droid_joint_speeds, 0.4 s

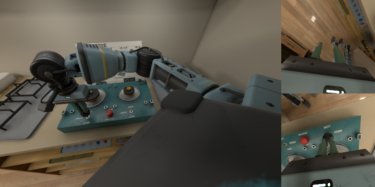R joints 111 19 -80 92 -91 99 -69, 497 -51 125, -1 1 -100, 62 78 0, 11. L joints 125 71 -77 125 -72 107 -124, 367 329 220, 0 0 -100, -2 -100 0, 38. Torso joints 438. Base. Head -46 46. Camera 152 -57 471, 48 -50 -72, -72 -70 0

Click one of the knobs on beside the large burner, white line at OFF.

[0.00, -0.02, 0.00, -0.02, -0.01, -0.01, -0.03, 1.00, 0.00, 0.00, 0.00, 0.00, 0.00, 0.00, -0.01, 0.66, 0.000, 0.000, 0.000, 0.000, 0.00, 0.00]
